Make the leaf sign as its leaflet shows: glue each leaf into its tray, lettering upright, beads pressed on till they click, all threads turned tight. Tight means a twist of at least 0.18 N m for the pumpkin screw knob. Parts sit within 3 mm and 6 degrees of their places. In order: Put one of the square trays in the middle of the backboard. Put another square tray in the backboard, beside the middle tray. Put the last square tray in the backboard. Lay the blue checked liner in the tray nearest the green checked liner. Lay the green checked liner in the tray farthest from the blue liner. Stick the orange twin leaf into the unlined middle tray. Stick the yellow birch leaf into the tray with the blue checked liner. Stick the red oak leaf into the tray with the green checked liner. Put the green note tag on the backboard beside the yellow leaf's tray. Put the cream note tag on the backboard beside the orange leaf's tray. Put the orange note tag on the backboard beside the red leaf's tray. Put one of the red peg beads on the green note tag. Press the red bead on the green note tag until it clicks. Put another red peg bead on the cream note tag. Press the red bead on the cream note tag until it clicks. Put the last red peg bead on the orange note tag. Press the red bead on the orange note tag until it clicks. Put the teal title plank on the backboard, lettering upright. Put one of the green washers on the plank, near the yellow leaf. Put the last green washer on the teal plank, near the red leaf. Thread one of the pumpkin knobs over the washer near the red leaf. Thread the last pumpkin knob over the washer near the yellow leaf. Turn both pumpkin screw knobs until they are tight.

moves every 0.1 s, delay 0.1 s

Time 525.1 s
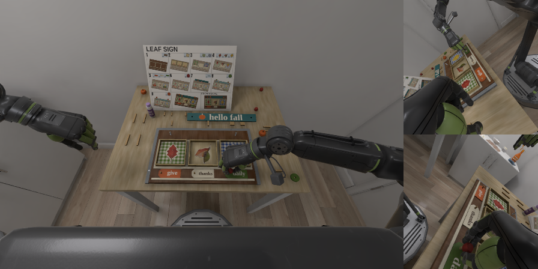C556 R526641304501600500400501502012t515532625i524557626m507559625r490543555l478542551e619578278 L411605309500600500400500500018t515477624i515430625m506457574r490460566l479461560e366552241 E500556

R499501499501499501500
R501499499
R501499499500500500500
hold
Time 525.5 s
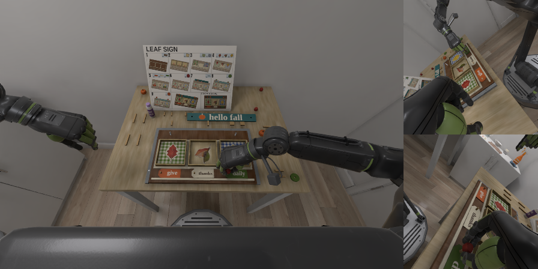C556 R526641304500600500400500502012t515532625i524557626m507559625r490543555l478542551e618579279 L411604309500600500400500500018t515477624i515430625m506457574r490460566l479461560e366552242 E500556

hold
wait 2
R501499498
hold
hold
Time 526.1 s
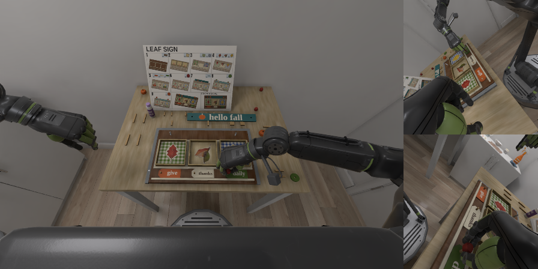C556 R526641304500600500400500502012t515532625i524557626m507559625r490543555l478542551e618579279 L411604309500600500400500500018t515477624i515430625m506457574r490460566l479461560e366552241 E500556

hold
R502501499
R503503499
R503504499
R501503499
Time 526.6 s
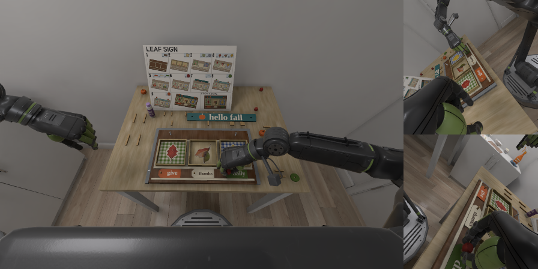C556 R526642304500600500400500502012t515532625i524558626m507559625r490543555l478542551e618579278 L411604309500600500400500500018t515477624i515430625m506457574r490460566l479461560e366552241 E500556

R501502499
R501502499
hold
hold
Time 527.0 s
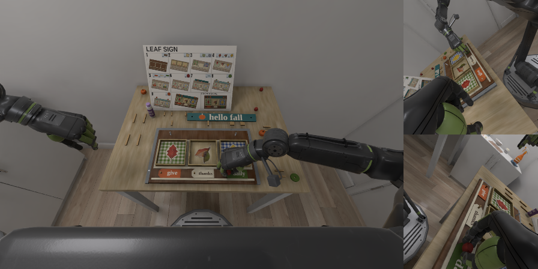C556 R526644304500600500400500502012t515532625i524558626m507559625r490543555l478542551e618580278 L411605309500600500400500500018t515477624i515430625m506457574r490460566l479461560e366552241 E500556

hold
R500502500
R500505500
hold
R501501500500500501500
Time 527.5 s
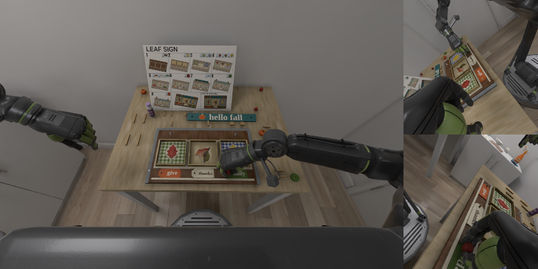C556 R526645304500600500400500502011t515532625i524557626m507558625r490543555l478542551e618580278 L411604309500600500400500500018t515477624i515430625m506457574r490460566l479461560e366552242 E500556

R501500500
hold
Rt500508498i499496499m500496499
Rt500503499i500499499m500499499
Rt500499500i500501500m500501500
Rt500497500i500503500m500503500
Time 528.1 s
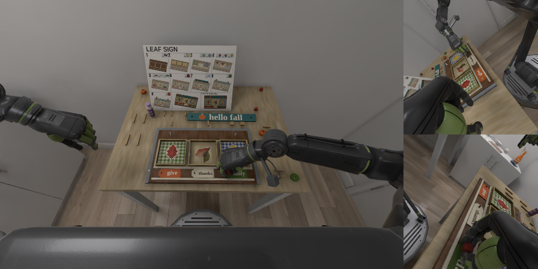C556 R526645304500600500400500502013t515531625i524558626m507559625r490543555l478542551e618580278 L411604309500600500400500500018t515477624i515430625m506457574r490460566l479461560e366552242 E500556

Rt500495500i500505500m500505500
Rt500492500i500510500m500509500r500498504l500498504
Rt500493499i500508500m500506500l500499503
Rt500495499i499504500r500498507l501498505
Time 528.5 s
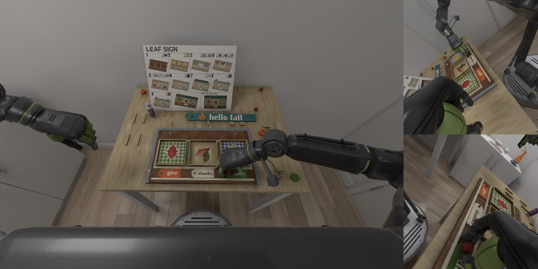C556 R526645304500600500400500502028t515524625i524568626m507567625r490541559l478540554e618580278 L411605309500600500400500500018t515477624i515430625m506457574r490460566l479461560e366552241 E500556

Rr500500504l500500503
Rt500502500r500500504l500500503
Rt500503501l500500502
Rr500500502
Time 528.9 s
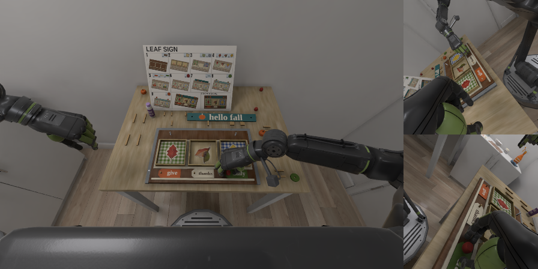C556 R526645304500600500400500502029t515524625i523568626m507568625r490541564l478540558e618580278 L411604309500600500400500500018t515477624i515430625m506457574r490460566l479461560e366552241 E500556

Rt500502500r500500502l501500501
R500495498l501500501
R500490498t500502500r500499501
R500487499t499500500l500499501
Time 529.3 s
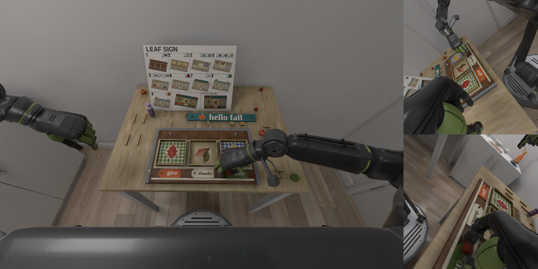C556 R526643304500600500400500501027t515526624i523568626m507568625r490541566l479540559e618580278 L411604309500600500400500500018t515477624i515430625m506457574r490460566l479461560e366552241 E500556

R501488499
R501493499
R501497499
hold
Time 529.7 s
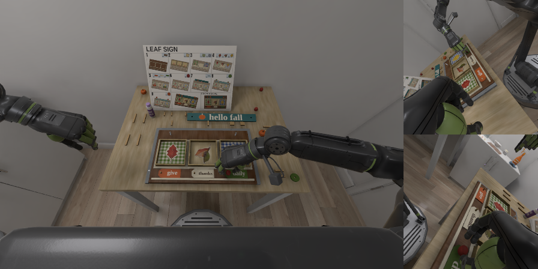C556 R526640304499600500400499502027t515526625i523568626m507568625r490540566l479539560e619578278 L411604309500600500400500500018t515477624i515430625m506457574r490460566l479461560e366552242 E500556

hold
Rt500506500i500494500m500495500
hold
Rt500506500i500494500m500495500
Rt500505500i500494500m500495500
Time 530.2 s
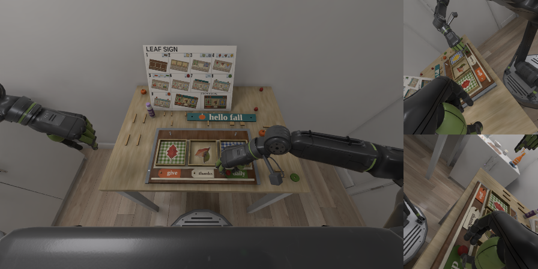C556 R526640304499600500400499502018t515531625i523563626m507563625r490540566l479539560e619578278 L411604309500600500400500500018t515477624i515430625m506457574r490460566l479461560e366552241 E500556

Rt500505500i500494500m500495500
Rt500505500i500494500m500494500
Rt500505500i500494500m500494500
Rt500505500i500494500m500494500
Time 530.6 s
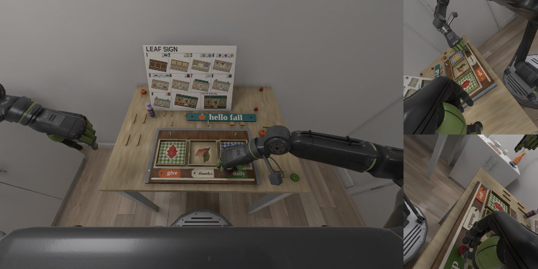C556 R526640304500600500400500502005t515536625i524556626m507557626r490540566l479539560e619578278 L411604309500600500400500500018t515477624i515430625m506457574r490460566l479461560e366552241 E500556

R500500499t500505500m500495500
R500502499t500504499i500496499m499498499
R501504499t501508497i499495498m499496498r500500499l500501499
R501505499t501512495i498494497m499494497r500500497l501500497
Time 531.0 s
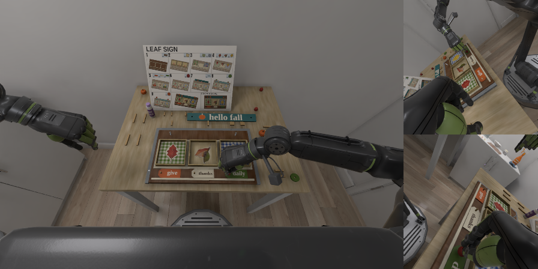C556 R526640304499600500400499502000t515541625i524550626m506552625r490540566l479539559e619579278 L411604309500600500400500500018t515477624i515430625m506457574r490460566l479461560e366552242 E500556

R501507499t501508498i499496499m500496499l501500497
R502509499r500500497l501500497
R502510499l500501498
R502512499t501509497r500501498
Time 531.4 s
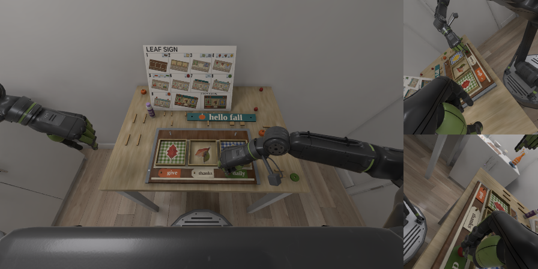C556 R526641304499600501400499502000t515540625i523548625m506550624r490540562l479539556e618579278 L411604309500600500400500500018t515477624i515430625m506457574r490460566l479461560e366552242 E500556

R502514499
hold
R503512499
R503506499
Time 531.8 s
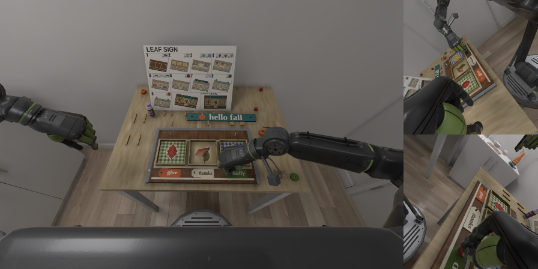C555 R525641305499600501400499502000t515539625i523548625m506550624r490541561l479540555e618579279 L411604309500600500400500500018t515477624i515430625m506457574r490460566l479461560e366552242 E500556

R503498499
R503491499
R501486499i499499499
R501489499
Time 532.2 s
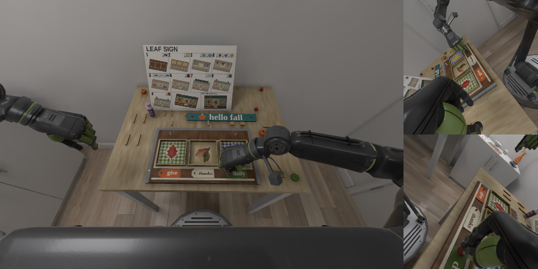C556 R526639304500600500400500502000t515541624i523548625m506550625r490541561l479540555e619578278 L411604309500600500400500500018t515477624i515430625m506457574r490460566l479461560e366552241 E500556

Rt501509497i499498499r500501499
Rt502510497i500498499m500497498l500500499
Rt502511496m500496498r500501498
Rt502512496i499498499l500501498
Rt502511496i499498499
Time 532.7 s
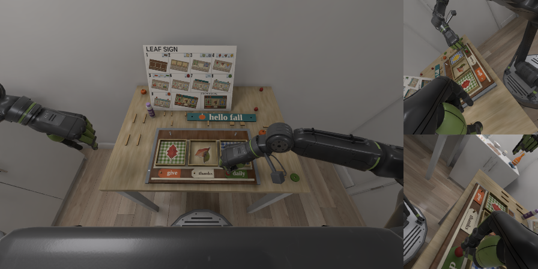C556 R526637304499600500400499502000t514541624i523547625m507550625r490542559l478541553e619577278 L411604309500600500400500500018t515477624i515430625m506457574r490460566l479461560e366552241 E500556

Rt501505499i500501500m499499500r499501498l500501498
Rt501504499i501502500m499500500r499500500l500500501
Rt501504499r500499502l501499502
Rt501504499r500499504l501499503
Rr500499503l501499503
hold
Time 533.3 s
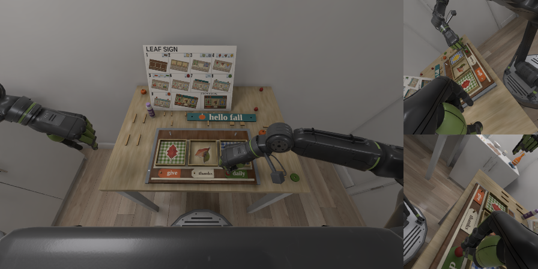C556 R526637304499600500400499502000t514540625i523548625m506550625r490541561l479540555e619577278 L411604309500600500400500500018t515477624i515430625m506457574r490460566l479461560e366552241 E500556

Ri501502500r500500501
Rr500500501
Rm500499500
Rt500503499l500500501
Ri501503501r500500501
hold
hold
Rt501504499i500501500
hold
Rt500504499
hold
hold
hold
hold
hold
hold
hold
hold
hold
hold
hold
Rt501504499
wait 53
Ri500501500
Rt501504499
hold
hold
hold
hold
hold
hold
hold
hold
hold
hold
Ri501502500
hold
hold
Rt500503499
Rr500499501l500500501
hold
hold
hold
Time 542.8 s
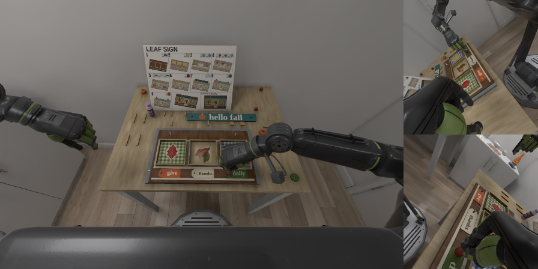C556 R526637304499600500400499502000t514540625i523548625m506550625r490540565l479540558e619577278 L411604309500600500400500500018t515477624i515430625m506457574r490460566l479461560e366552241 E500556

hold
Rt501504499
hold
hold
hold
hold
hold
Ri500502500
hold
hold
hold
hold
Rr500500499l500500499
hold
hold
hold
Rl501500500
hold
hold
hold
hold
hold
hold
hold
hold
hold
hold
Ri501502500
hold
hold
Rt500503499
hold
hold
Rr500500501
hold
hold
hold
hold
Rt501504499
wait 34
Ri500502500
hold
hold
Rt501504499r500501500
Rr500501499
hold
hold
hold
hold
hold
hold
hold
hold
hold
hold
hold
hold
hold
hold
hold
hold
hold
hold
hold
Ri501502500
hold
hold
Rt500503498
Rt500503499
hold
Rt501505499m500498499
Rt501504499m500499499
hold
hold
hold
hold
hold
hold
hold
hold
hold
hold
R505500509500503500500i501506502
R511500520500507500500t500497499i501505500m501506500
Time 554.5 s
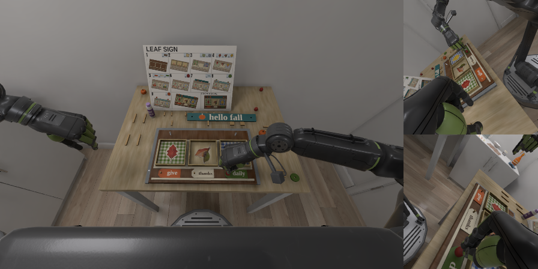C556 R526637304499600500400499502000t514540625i523548625m506550625r490541564l479540558e619577278 L411604309500600500400500500018t515477624i515430625m506457574r490460566l479461560e366552241 E500556

R518500531500511500500t500488500i501516501m500514501r500499502l500500501
R522500539500514500500t500483500i501519501m500517501r500500502l500500502e503493499
R524500544500515500500t500486500i500516500m500513500r500500502e502493501
R525501546501515500500e500495503
